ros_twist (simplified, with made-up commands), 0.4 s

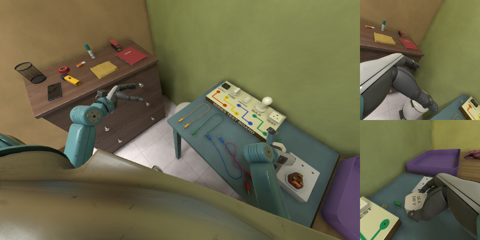R 425 -345 83, 70 -26 -67, -35 -93 0, 33, tips 15 13 124, 16 78 125, 6 44 65. L 429 340 219, 68 -63 -39, -65 -76 9, 96, tips 15 12 123, 21 -106 124, 4 -106 125. Base. Camera 109 22 617, 51 17 -84, 32 -95 0

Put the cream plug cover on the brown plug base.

right_twist: {linear: {x: -0.030, y: -0.027, z: 0.005}, angular: {x: -0.01, y: 0.00, z: 0.73}}
right_gripper: {position: 0.019}
right_thumb: {thumb_x: 0.000, thumb_y: 0.000, thumb_z: 0.000}
right_index: {index_x: 0.000, index_y: 0.000, index_z: 0.000}
right_middle: {middle_x: 0.000, middle_y: 0.000, middle_z: -0.003}
left_twist: {linear: {x: 0.000, y: 0.000, z: 0.000}, angular: {x: 0.00, y: 0.00, z: 0.00}}
left_gripper: {position: 0.096}
left_thumb: {thumb_x: 0.000, thumb_y: 0.000, thumb_z: 0.000}
left_index: {index_x: 0.000, index_y: 0.000, index_z: 0.000}
left_middle: {middle_x: 0.000, middle_y: 0.000, middle_z: 0.000}
cmd_vel: {linear: {x: 0.000, y: 0.000}, angular: {z: 0.000}}
